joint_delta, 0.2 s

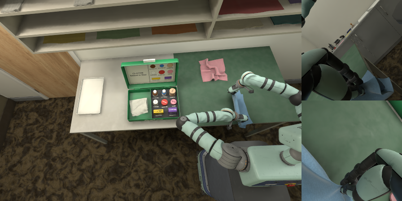R joints 93 26 -74 66 119 -85 -8, 553 18 68, 0 -35 -93, -2 93 -35, 0, tips 12 31 103, 18 37 104, 3 39 102. L joints 61 58 -67 132 80 -35 2, 337 2 69, 0 -36 -93, -1 93 -36, 0, tips 13 -27 104, 18 -37 104, 4 -36 104. Torso joints 182. Base. Camera 40 578 1209, 39 6 -92, -2 -100 -7

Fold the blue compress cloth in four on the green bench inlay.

R507451485450486496504500t504525488i497484490m501496498 L467534490492544560385500t504471487i496518490m501507495 B500500500
